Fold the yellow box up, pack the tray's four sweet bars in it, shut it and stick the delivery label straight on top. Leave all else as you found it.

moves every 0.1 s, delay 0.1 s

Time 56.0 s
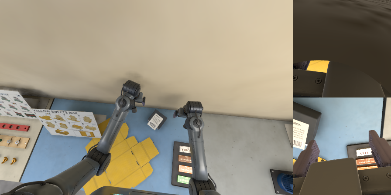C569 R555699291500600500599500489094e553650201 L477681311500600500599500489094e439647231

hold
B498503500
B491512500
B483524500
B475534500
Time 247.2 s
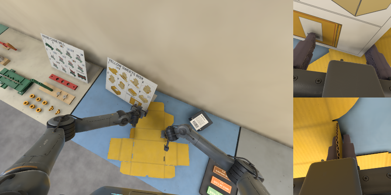C569 R537735262496600502600504492007e600640219 L490729314518584551590507457094e411630262

hold
hold
hold
hold
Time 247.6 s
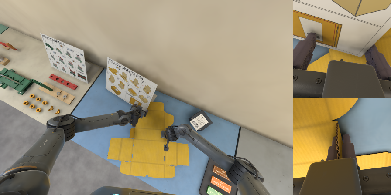C569 R537735262497600502600504492007e600640219 L490729314518584551590507457094e411630262

hold
hold
hold
hold
R513507484
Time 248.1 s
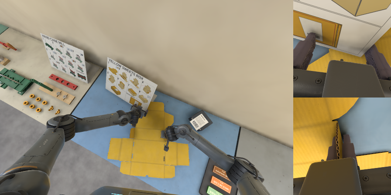C569 R537735262497600502600504492007e600640219 L490729314518584551590507457094e411630262

hold
hold
hold
hold
hold
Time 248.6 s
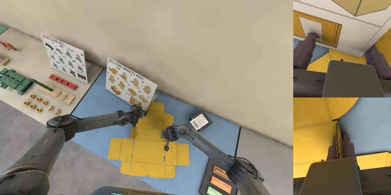C569 R537735262497600502600504492007e600640219 L490729314518584551590507457094e411630262

hold
R513507483498500495500
hold
hold
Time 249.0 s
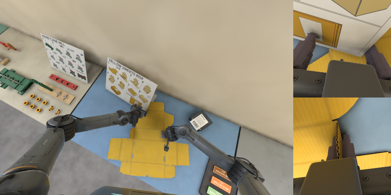C569 R537735262497600503600504492007e600640219 L490729314518584551590506457094e411630262

hold
hold
hold
hold
hold
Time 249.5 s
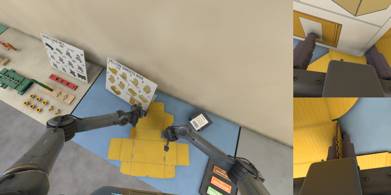C569 R537735262496600503600504492007e600640219 L490729314518584551590506457094e411630262

hold
hold
L481508516
hold
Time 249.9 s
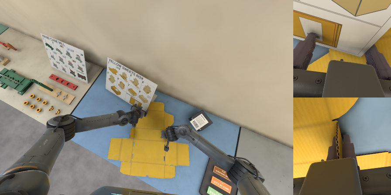C569 R537735262496600503600504492007e600640219 L490729314518584551590506457094e411630262

hold
hold
hold
hold
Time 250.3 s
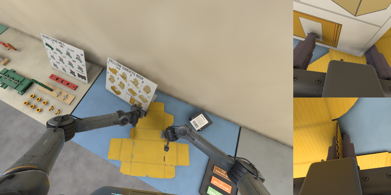C569 R537735262496600502600504492007e600640219 L490729314518584551590506457094e411630262

hold
hold
hold
hold
hold
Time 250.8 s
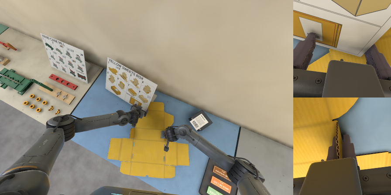C569 R537736262497600503600504492007e600640219 L490729314518584551590506457094e411630262

hold
hold
hold
hold
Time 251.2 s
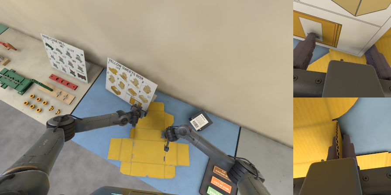C569 R537735262496600502600504492007e600640219 L490729314518584551590507457094e411630262

hold
hold
hold
hold
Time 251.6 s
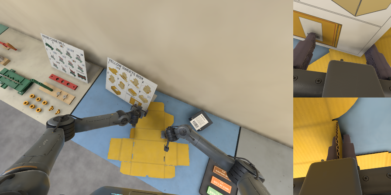C569 R537735262496600503600504492007e600640219 L490729314518584551590506457094e411630262

R513506484497500495500
hold
hold
hold
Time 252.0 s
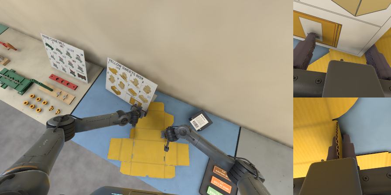C569 R537735262497600503600504492007e600640219 L490729314518584551590506457094e411630262

hold
R513507484
hold
hold
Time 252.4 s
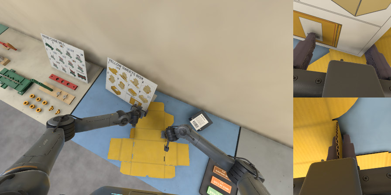C569 R537735262496600502600504492007e600640219 L490729314518584551590507457094e411630262

hold
hold
hold
hold
hold
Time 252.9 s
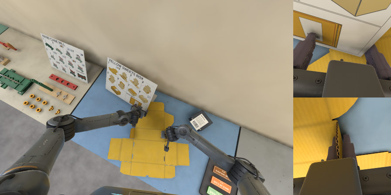C569 R537735262497600502600504492007e600640219 L490729314518584551590506457094e411630262

hold
hold
hold
hold
hold
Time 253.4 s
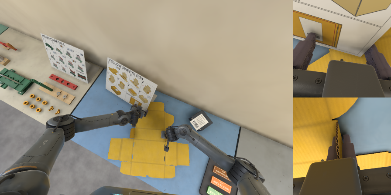C569 R537735262497600502600504492007e600640219 L490729314518584551590506457094e411630262

hold
hold
hold
hold
